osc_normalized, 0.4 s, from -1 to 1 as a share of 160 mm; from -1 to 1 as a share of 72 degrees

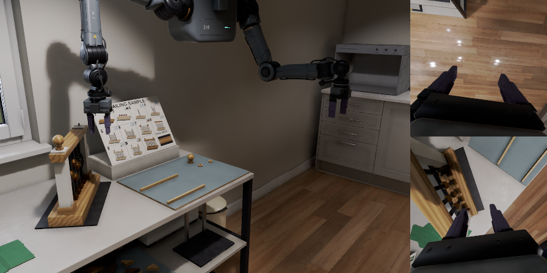R 73 -611 318, 0 0 -100, 68 73 0, 50. L 550 331 326, 0 0 -100, 0 100 0, 94. Camera 1301 -1176 698, -71 64 -30, 67 74 0

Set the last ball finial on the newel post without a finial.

[-0.114, 0.563, -0.194, 0.001, 0.004, 0.216, -0.07, 0.000, 0.000, 0.000, 0.000, 0.000, 0.000, -1.00]
